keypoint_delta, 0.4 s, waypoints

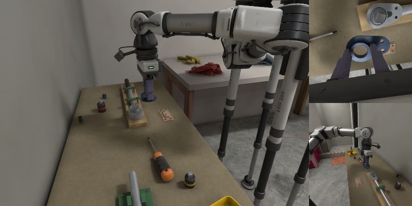R -30 261 609, 0 100 0, -25 0 97, 37. Camera 392, -2 44 90, 100 4 0

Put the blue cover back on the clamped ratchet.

R449524541498500506502500497
